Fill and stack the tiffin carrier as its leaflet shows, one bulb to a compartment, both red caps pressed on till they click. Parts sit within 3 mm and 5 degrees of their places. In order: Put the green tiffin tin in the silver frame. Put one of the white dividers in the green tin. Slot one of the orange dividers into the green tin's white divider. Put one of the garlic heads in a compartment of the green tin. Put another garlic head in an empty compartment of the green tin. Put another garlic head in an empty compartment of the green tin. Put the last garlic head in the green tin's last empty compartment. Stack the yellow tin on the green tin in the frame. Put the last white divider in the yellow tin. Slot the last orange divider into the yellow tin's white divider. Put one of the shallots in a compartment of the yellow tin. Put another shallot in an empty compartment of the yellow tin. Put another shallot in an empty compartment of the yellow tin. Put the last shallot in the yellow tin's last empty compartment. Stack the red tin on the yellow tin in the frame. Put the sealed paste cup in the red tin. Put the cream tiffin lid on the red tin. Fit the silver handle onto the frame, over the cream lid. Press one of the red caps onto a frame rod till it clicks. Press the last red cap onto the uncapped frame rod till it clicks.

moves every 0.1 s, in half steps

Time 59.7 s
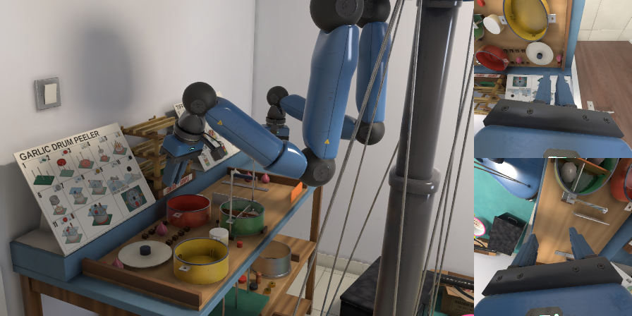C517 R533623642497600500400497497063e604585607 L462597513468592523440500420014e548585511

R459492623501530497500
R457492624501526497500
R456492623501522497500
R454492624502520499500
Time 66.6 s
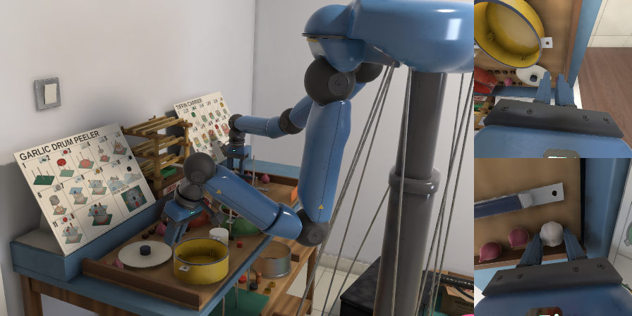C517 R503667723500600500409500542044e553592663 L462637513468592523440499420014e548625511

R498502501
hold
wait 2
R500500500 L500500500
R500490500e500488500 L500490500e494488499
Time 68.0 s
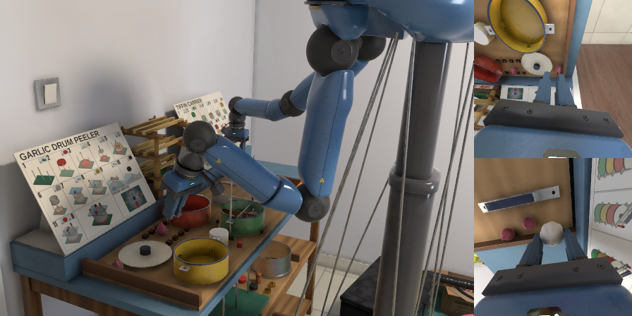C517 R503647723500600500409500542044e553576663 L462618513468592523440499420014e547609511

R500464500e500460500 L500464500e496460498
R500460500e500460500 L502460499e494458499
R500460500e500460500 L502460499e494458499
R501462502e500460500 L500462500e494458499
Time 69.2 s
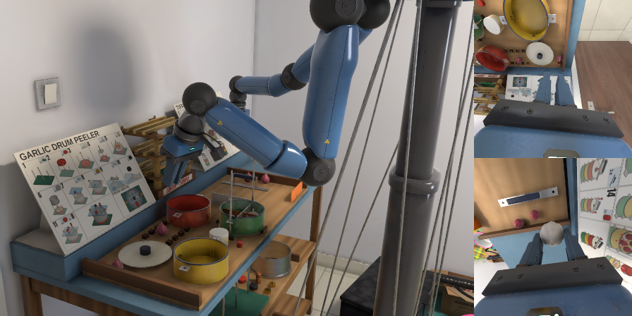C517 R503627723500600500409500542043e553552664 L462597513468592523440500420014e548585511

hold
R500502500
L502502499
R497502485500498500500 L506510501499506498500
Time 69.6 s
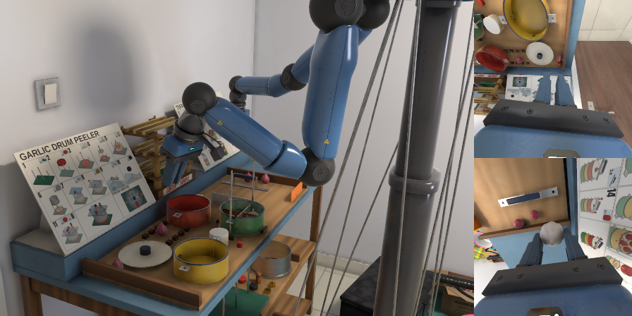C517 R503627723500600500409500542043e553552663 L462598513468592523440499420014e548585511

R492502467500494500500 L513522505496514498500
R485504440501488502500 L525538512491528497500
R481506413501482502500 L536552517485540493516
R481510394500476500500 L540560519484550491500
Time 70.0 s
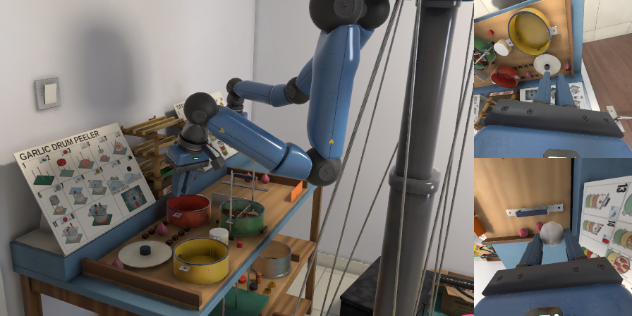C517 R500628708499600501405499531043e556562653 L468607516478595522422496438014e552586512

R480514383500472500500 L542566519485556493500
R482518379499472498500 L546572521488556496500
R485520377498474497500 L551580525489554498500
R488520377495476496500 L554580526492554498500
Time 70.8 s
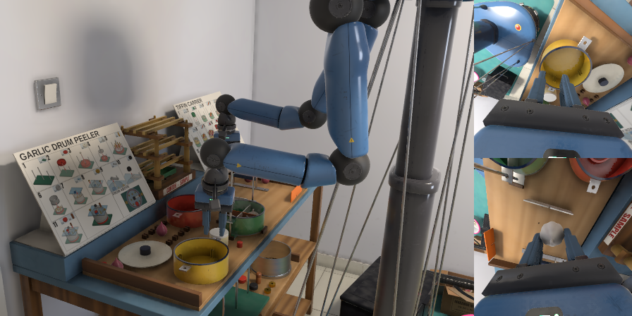C517 R495636653505600497400505494043e565578625 L490638526500598517402497518030e569584511

R499526379495478496500 L534556511499538496500
R507528383496478498500 L529546507499528496500
R514530390498478501500 L521536505501520497500
R522530409499478506500 L515526504500514500500
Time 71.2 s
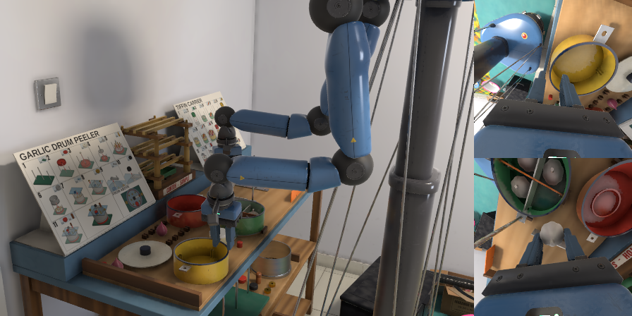C517 R497642628506600497403505477043e570581616 L495648527506598517407500538030e571584510

R529528429500478507500 L509516503500508500500
R528526452503482508500 L504508502
R524524469505488507500
R516518481501494504500
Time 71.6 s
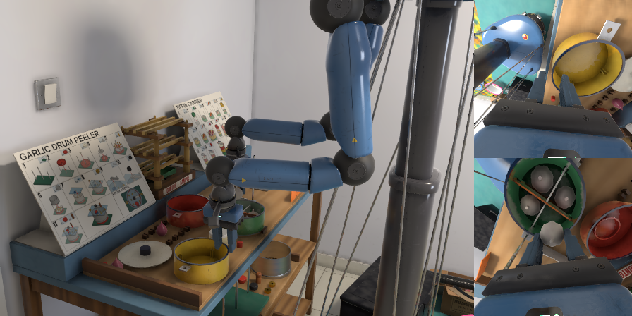C517 R503647618501600500406501465043e581584611 L496649528507598516408500540030e571584510

R509512489499496503500
R504508495
R502504499
hold
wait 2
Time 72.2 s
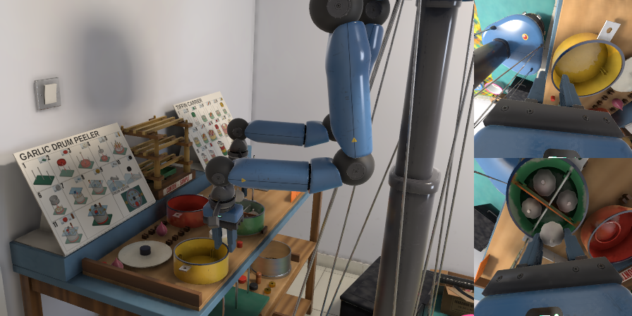C517 R504648617500600500407500464043e583584611 L496649528507598516408500540030e571584510

R499508503500502500500
R499514503501502502500
R501526502
R503540501
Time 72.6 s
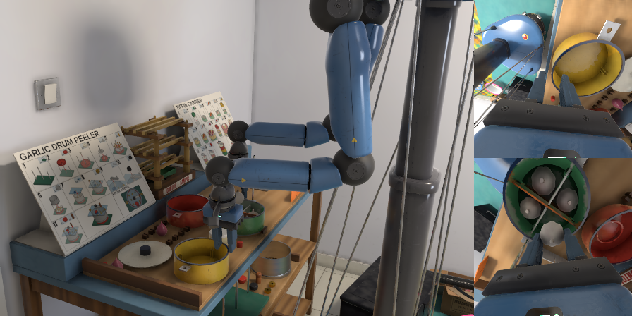C517 R504650618500600500406500465043e583584611 L496649528507598516408500540030e571584510

R500546500
R500544500
R500534500
R500524500
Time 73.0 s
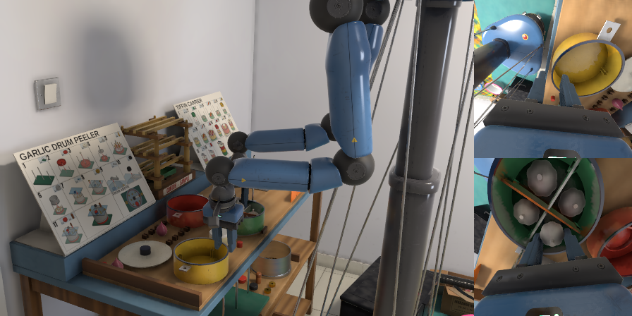C517 R504660618500600500406500465043e582584611 L496649528507598516408500540030e571584510

R500512500
hold
hold
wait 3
R501504497
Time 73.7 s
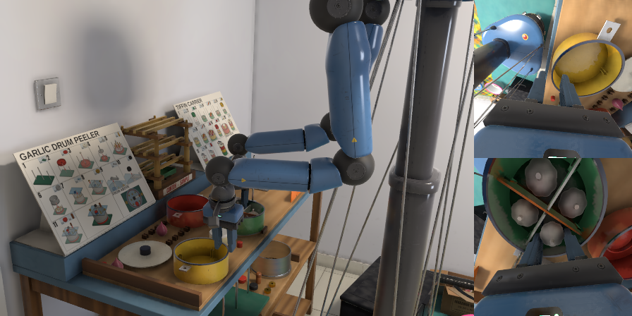C517 R504661618500600500406500465043e581584611 L496649528507598516408500540030e571584510

hold
hold
R500502500
R500502500500502500510 L502506499
R500502500500502500504 L502520499500502500500
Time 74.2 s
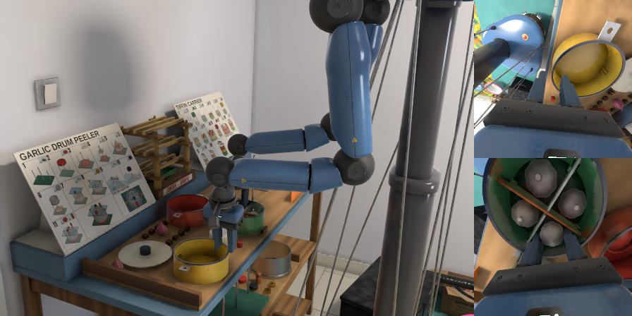C517 R504661617500600500406500466043e581584611 L496650527507598516408499540030e571584510

L503536498499502498500
L502544499
L500544500500502500470
L500534500
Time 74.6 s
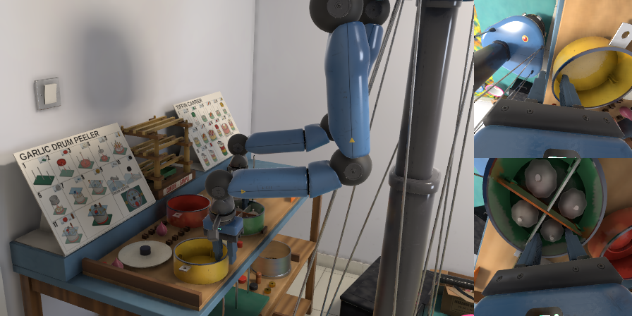C517 R504661617500600500406500466047e581584611 L496659527508598516409500541028e570584510

L500522500
L500512500
R500500500
R500486500
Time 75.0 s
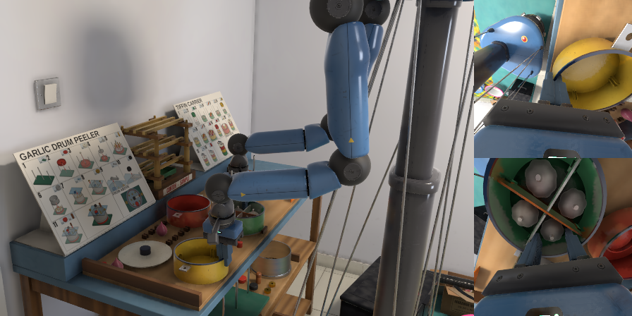C517 R504660617500600500406500466047e581584611 L496660527507598516409500542005e569584510

R500468500
R498462501
R498466501
R500478500
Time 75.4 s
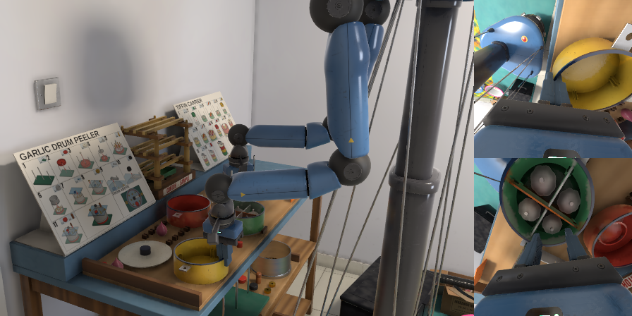C517 R504653618499600500406500466047e583584611 L496660527507598516409500542004e569584510

R500488500
hold
R500500500
hold
hold
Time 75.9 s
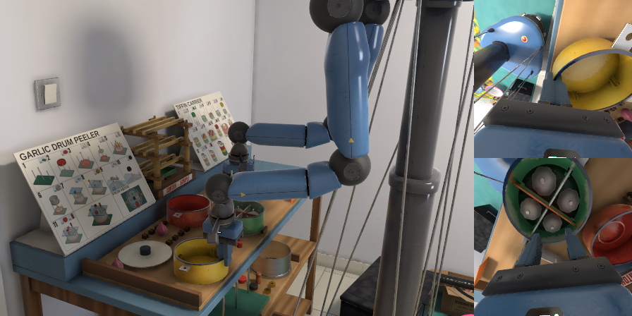C517 R504651618500600500406500466047e583584611 L496660527507598516409500542004e569584510

hold
R485498510499496498500 L501488502
R469490522497488495477 L500466507501498502500
R461486532492476491500 L489446527503498505500
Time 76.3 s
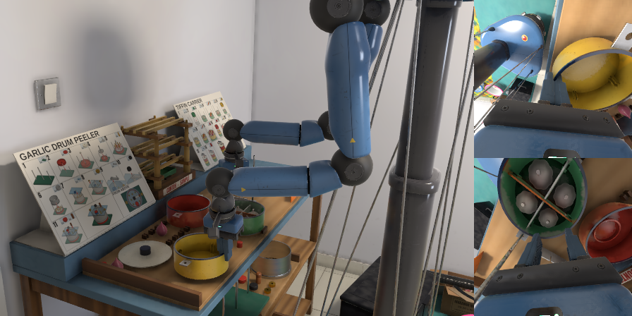C517 R500649621502600498409501459047e579583612 L496655529507598516409500541004e570584510

R463486542485462489500 L481432550507500507500
R470488552480452489500 L476418570510500508500
R478492559480446492500 L475410583511500509500
R490502563481446496500 L475410587511500509500
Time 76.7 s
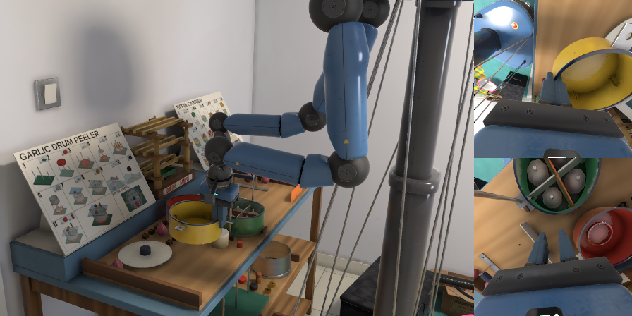C517 R494647633512598487430499429024e564578618 L491636544501597522409491540004e568584508

R499512562482450502500 L478410591513498508500
R506520554487460509500 L481414596513498508500
R510524546489468512500 L485418598511500509500
R509524538492476510500 L494424604511500509500
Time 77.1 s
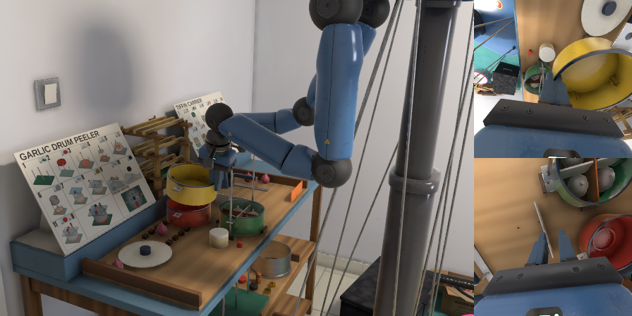C517 R495651644511597480454487412024e560576625 L487617566495595530409483539004e558585509

R505520528497484507500 L503432610510500508500
R504514519498490504500 L518448611509500506500
R504510512 L534464610
R502506506500498500500 L552484600500500500500
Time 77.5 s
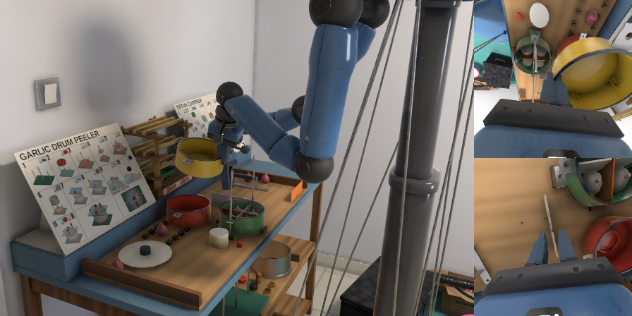C517 R496653648510597479460484410024e559575628 L491607587491594533410478537004e549585516

R500502500 L569500586498502497500
L585510560493502493500
L593516536488502489500
L588518512486502487500
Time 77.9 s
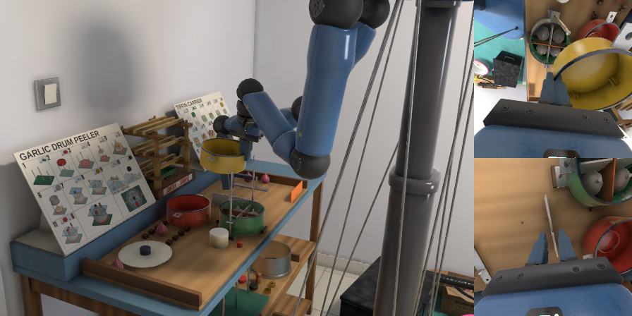C517 R496653648511597479460485409024e559575628 L512609602498597526409488540004e547585522

L576520494486502487500
L559518486488502489500
L543516485492502491500
L526512489494502495500
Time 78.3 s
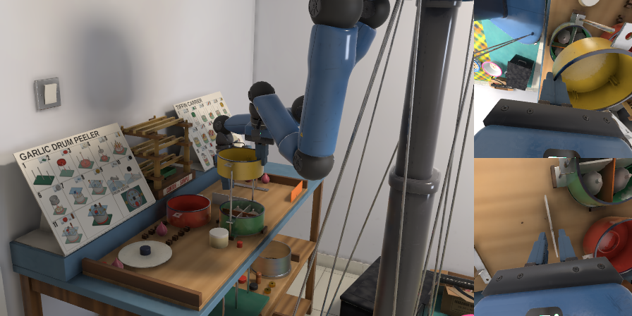C517 R496653648511597479460485409024e559575628 L524613599506598518409498542004e549585521

L515508494496500498500
L508504497
L503502498500500500500
L500500500
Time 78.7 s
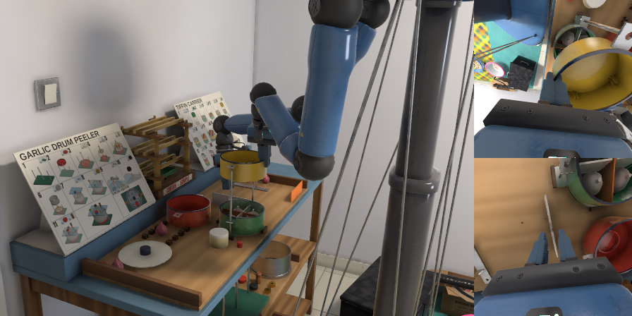C517 R496653648511597479460485409024e559575628 L525613599508598516409500542004e550585520

hold
hold
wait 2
R501520502499500503500 L501502497
R501538502 L501506497
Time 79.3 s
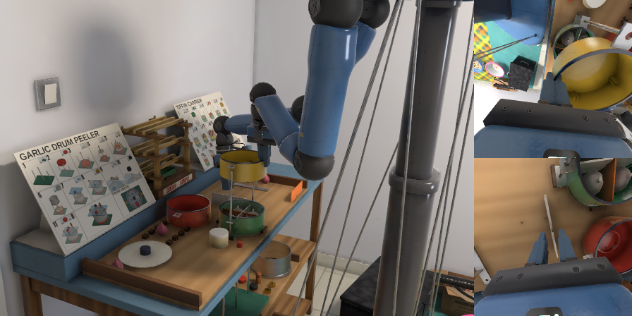C517 R496655648510597479460484410024e559575628 L525613598508598516409500542004e550585520

R500544500 L500514500
R498542501 L500520500
R498536501 L500526500501502502500
R498524501501500502476 L500534500
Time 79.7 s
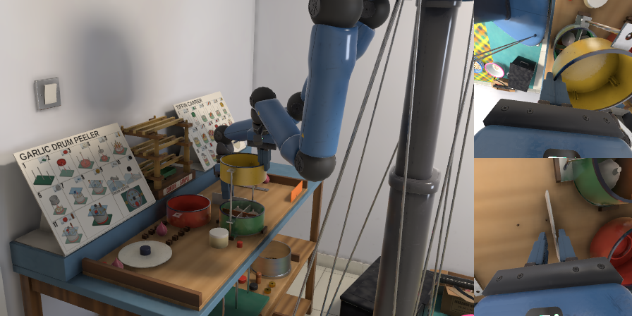C517 R496662648510597479461484410024e555572630 L525616598507598516409500542005e550585519

R500512500 L500552500
L500566500
L500572500
L500570500
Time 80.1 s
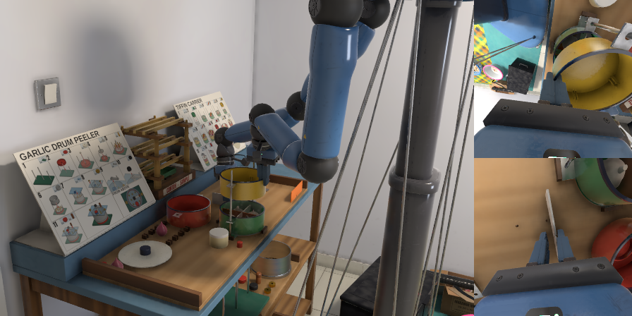C517 R496664648509597479461484409020e555572630 L525629598508598516409500542004e551585516

L500562500
L500552500
L500538500
L500524500
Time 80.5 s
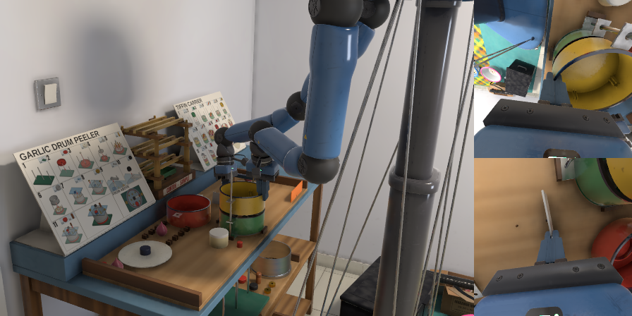C517 R496664648509597479461484409003e555572630 L525642598508598516409500542004e552586515

hold
L500502500
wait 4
R498504501
hold
hold
L500504500500500500512
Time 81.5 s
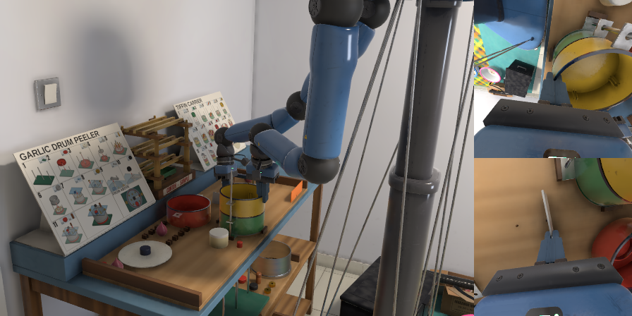C517 R496664648509597479461484409003e555572630 L525643598507598516409500542004e552586515

hold
R497504499
hold
R498494501 L500492500
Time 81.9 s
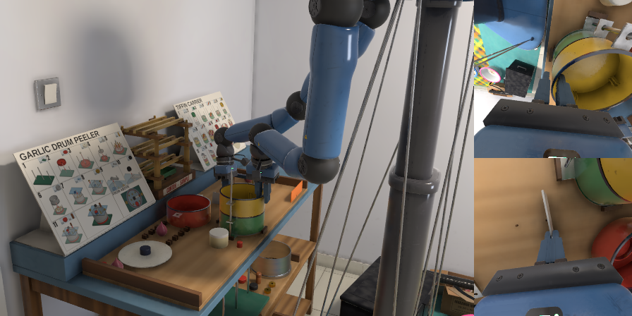C517 R496664648509597479461484409003e555572630 L525644598507598516409500542016e552586515

R498472501 L500472500
R497452492501488502500 L499460498500498500500
R495438479505470507500 L497456495
R495432467507454510500 L489460484498492501500
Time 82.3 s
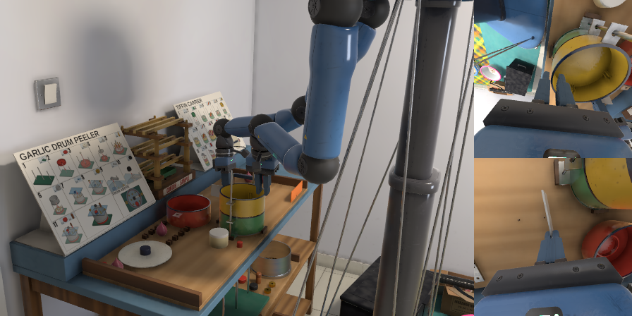C517 R495654646508598482471485405003e561576626 L524635598507598516409500541016e552586515

R492432457508444509500 L475466464498484501500
R490434451508440509500 L459468443498474501500
R491436448510438508500 L445466426499466503500
R493440444512438506500 L438466417499462503500
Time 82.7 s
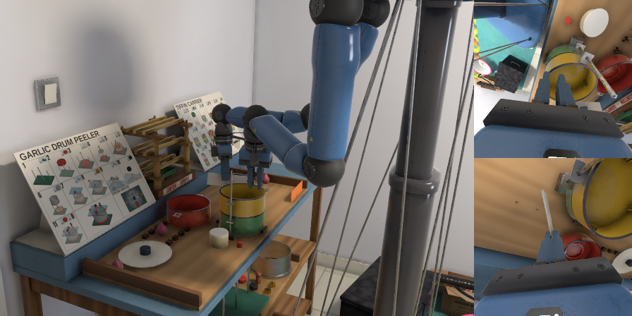C517 R493639636507599492516491402003e566579619 L516627586503599517403499524016e555586509

R495442443511436505500 L434468412498460501500
R501448441511436502500 L434470412498458501500
R506456438512436499500 L434472412498458501500
R515468434511438498500 L435480409498458501500
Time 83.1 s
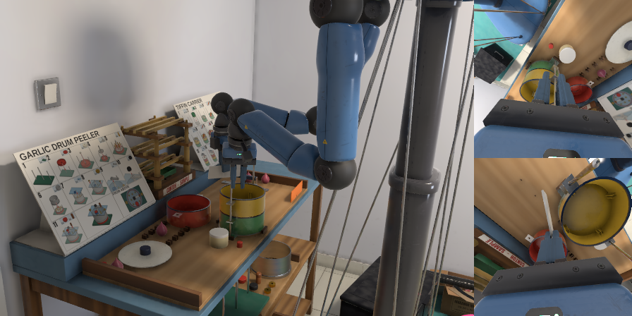C517 R493627623505600505560501420003e569581612 L502620567498599517400499493016e560585505

R527484430509442496500 L434486407498458501500
R538502435508448494500 L434496404498458501500
R543516446507458493500 L434506404497456499500
R540524460504470492500 L437512405497458499500
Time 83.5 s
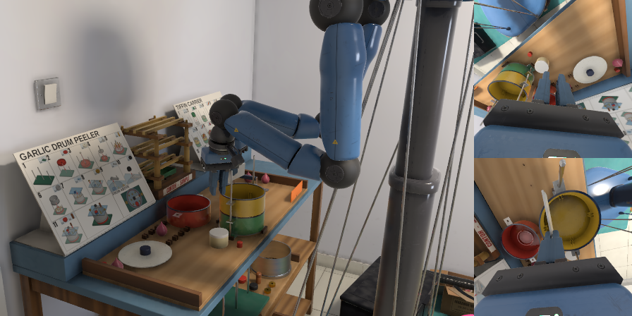C517 R501626609505599514587502450003e576583608 L487618546493599515408499461016e562585508

R535526473503482493500 L436516403497460499500
R525524483502490496500 L437518405500460500500
R516518489 L440516410500462500500
R508510494499498498500 L444514419499466503500
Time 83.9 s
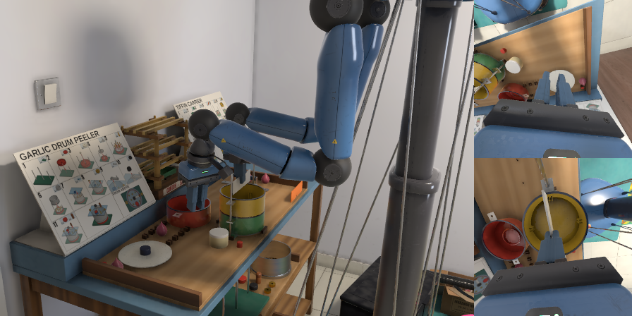C517 R507630604507598516591500459003e581584607 L474621525490599513424501435016e557586512

L450510435499470503500
L458508449501474502500
L468508464501480502500
L479506476501488502500
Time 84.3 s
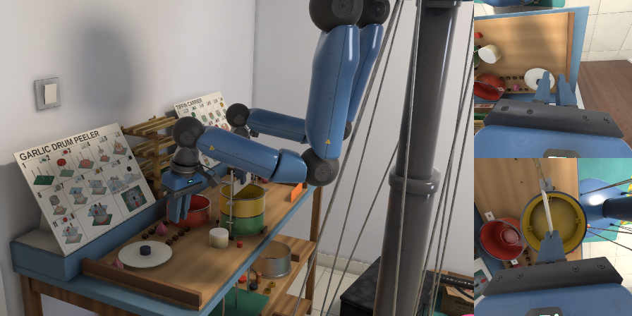C517 R507630604508598516591499459003e581584607 L465622514486598512438501422016e551586512

L487504485499492503500
L493504493
L498502497500498500500
hold
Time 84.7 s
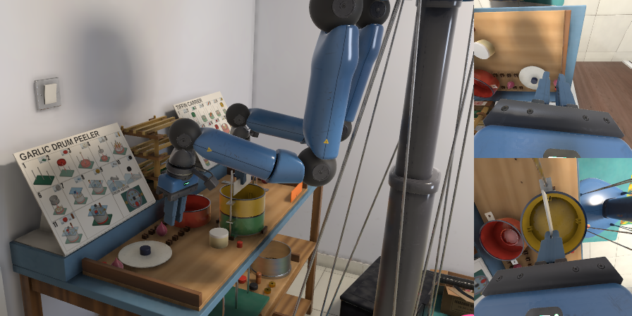C517 R507630604508598516591499459003e581584607 L463622511485598512441500419016e549586511

hold
hold
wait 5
R502502499
hold
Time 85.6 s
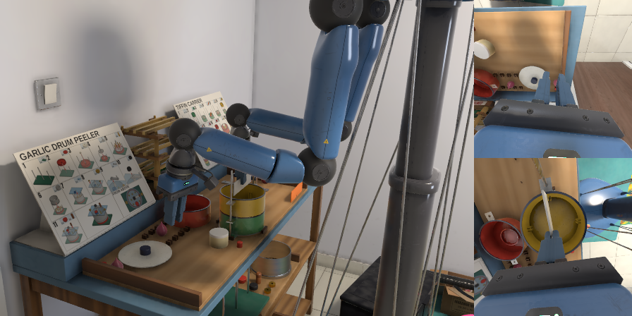C517 R507630604508598516591499459003e581584607 L463622511485598512441500419016e549586511

R502502499
hold
hold
R501504502504502499500
R502508503507504500500
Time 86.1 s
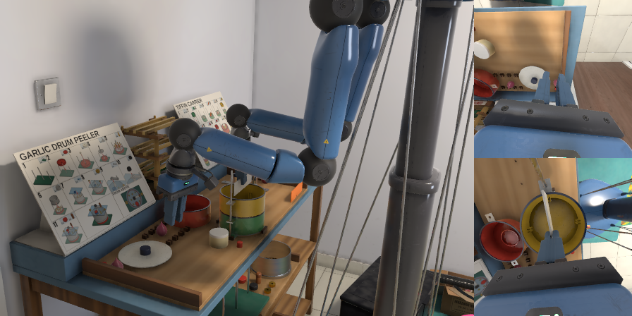C517 R507631604508598518591500458003e581584607 L463622511485598512441500419016e549586511

R501510502504502499500
R501512502
R499508498
R498506497
